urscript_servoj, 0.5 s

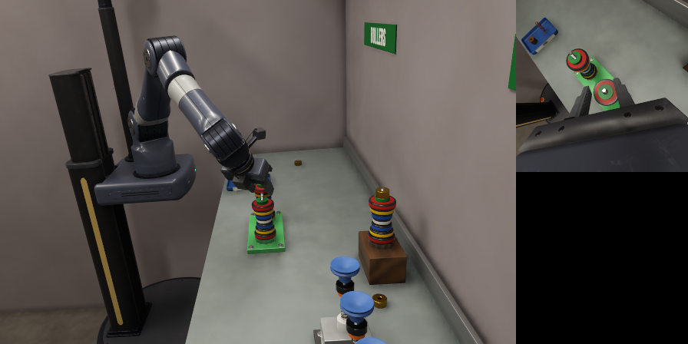R joints 57 56 58 33 88 52, 438 -367 164, 29 56 -78, 89 -46 0, 43. Torso joints 520. Base. Camera 487 -1329 580, -5 93 -36, 100 2 -9
servoj([1.0033, 0.9823, 1.0066, 0.5766, 1.5387, 0.9129])
rq_move(154)
set_torso([0.520])
set_base([0.000, 0.000, 0.0000])

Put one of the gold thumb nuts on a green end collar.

servoj([0.8291, 0.8321, 1.1223, 0.4355, 1.5599, 0.8212])
rq_move(148)
set_base([0.000, 0.000, 0.0001])
